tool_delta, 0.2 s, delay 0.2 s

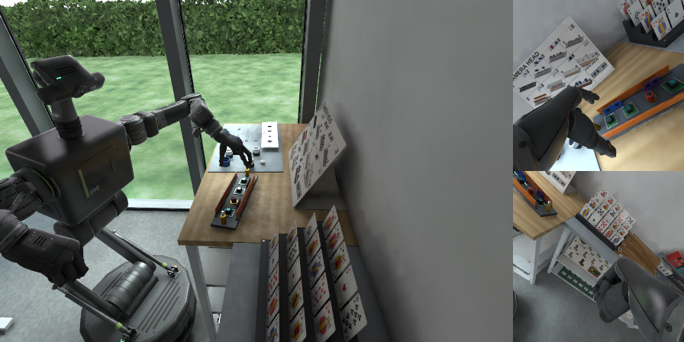R -401 487 351, 0 100 0, 100 0 0, 0, tips 21 44 80, 17 48 125, 6 43 74, -10 40 66, -22 39 59. L -101 547 883, 8 100 -5, -97 9 23, 96, tips 15 9 124, 24 -103 125, 6 -103 125, -10 -41 66, -21 -39 60. Base. Camera 654, -1 55 83, 100 3 0

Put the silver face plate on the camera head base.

R500500500t500500500i500500500m500500500r500500500l500500500 L399488492498499495500t500501499i500500500m500500500r500500499l499500500 B500500500
